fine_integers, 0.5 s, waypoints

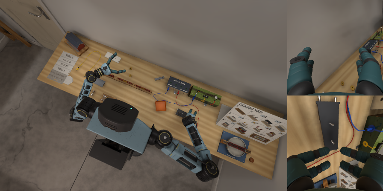R 325 -420 84, 35 -23 -91, 93 -6 37, 21, tips 19 -19 109, 19 18 109, -19 18 109, -19 -19 109. L 446 223 304, 80 -59 -7, -58 -74 -35, 112, tips 19 66 131, 19 -66 131, -19 -66 131, -19 66 131. Base. Camera 52 -125 1294, 23 9 -97, 39 -92 1
32531,-41983,8446,20186,18196,1455,2056,1857,-1852,10914,1857,1824,10890,-1857,1844,10918,-1857,-1851,10911,44648,22340,30375,19054,-10390,20014,11170,1856,6611,13104,1857,-6614,13101,-1857,-6614,13101,-1857,6615,13101,0,0,0

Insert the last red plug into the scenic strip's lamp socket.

25812,-49460,8686,25659,11041,1396,2058,1857,-1857,10909,1857,1832,10881,-1857,1886,10907,-1857,-1859,10902,44623,22334,30354,19059,-10386,20015,11170,1856,6612,13103,1857,-6616,13100,-1857,-6616,13100,-1857,6616,13100,2,8,-2
